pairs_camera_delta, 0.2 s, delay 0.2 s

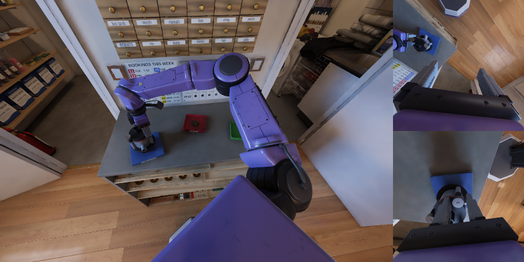R -229 -1 609, 0 64 77, 46 68 -57, 38. L -445 -53 233, 0 64 77, -77 49 -41, 94. Base. Head -40 50. Camera 630, 0 -64 -77

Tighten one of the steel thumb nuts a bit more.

R: position x=+4 y=-29 z=-48 rotation rx=+0.0 ry=-1.6 rz=-1.9 grip=+40 | L: position x=+0 y=+0 z=+0 | base forward=+0 left=+0 turn_left=+0.0 | head pan=+0.1 tilt=+0.0
